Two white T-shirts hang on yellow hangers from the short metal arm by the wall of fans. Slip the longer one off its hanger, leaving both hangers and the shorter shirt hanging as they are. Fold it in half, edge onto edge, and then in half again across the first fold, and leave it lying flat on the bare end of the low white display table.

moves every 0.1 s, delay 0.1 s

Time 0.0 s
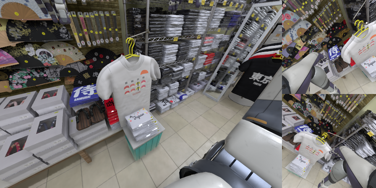C538 R536490362500600500447500585096t515488623i521606624m504606625r487607622l472604602e587497294 L445501328500600500553500415096t515512623i521394624m504394625r487393622l472396602e422493244 E468537

hold
E510499
E536498
E569495
E597493
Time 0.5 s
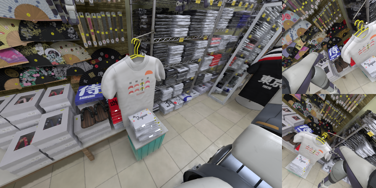C537 R547491358500600500454500589096t515488623i521606624m504606625r487607622l472604602e592497286 L454501332500600500546500411096t515512623i521394624m504394625r487393622l472396602e424494250 E473537

E610493
E603493
E578495
hold
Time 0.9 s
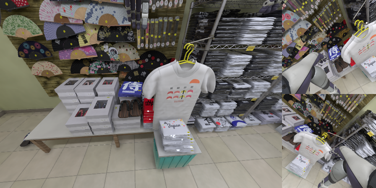C535 R604491320500600500501500600096t515488623i521606624m504606625r487607622l472604602e611498235 L509502340500600500499500400096t515512623i521394624m504394625r487393622l472396602e445495281 E501535

hold
hold
hold
hold
hold
